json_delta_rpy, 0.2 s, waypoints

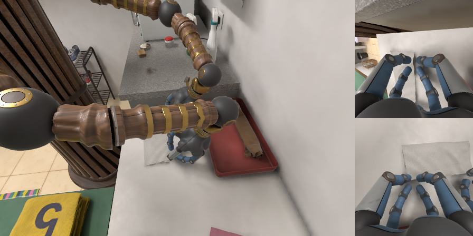R 690 -140 858, -50 -8 -86, 31 91 -26, 27, tips 0 -23 179, 23 0 179, 0 23 179, -23 0 179. L 606 35 859, -54 -6 -84, 31 91 -26, 25, tips 0 22 179, 23 0 179, 0 -23 179, -22 0 179. Base. Camera 834 -444 1419, -26 62 -74, 94 33 -5

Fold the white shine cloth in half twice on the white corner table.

{"right": {"position": {"x": 0.1, "y": -0.2, "z": 14.6}, "rotation": {"roll": 2.0, "pitch": -3.6, "yaw": -0.1}, "thumb": {"thumb_x": 0.0, "thumb_y": -0.1, "thumb_z": 0.0}, "index": {"index_x": 0.2, "index_y": 0.0, "index_z": 0.0}, "middle": {"middle_x": 0.0, "middle_y": 0.2, "middle_z": 0.0}, "ring": {"ring_x": 0.5, "ring_y": 0.2, "ring_z": 0.0}}, "left": {"position": {"x": 0.0, "y": -0.3, "z": 13.7}, "rotation": {"roll": 2.1, "pitch": -4.0, "yaw": -0.1}, "thumb": {"thumb_x": 0.0, "thumb_y": 0.1, "thumb_z": 0.0}, "index": {"index_x": 0.0, "index_y": 0.1, "index_z": 0.7}, "middle": {"middle_x": 0.0, "middle_y": -0.2, "middle_z": 0.0}, "ring": {"ring_x": 0.5, "ring_y": 0.0, "ring_z": -0.6}}, "base": {"forward": 0.0, "left": 0.1, "turn_left": 0.0}}
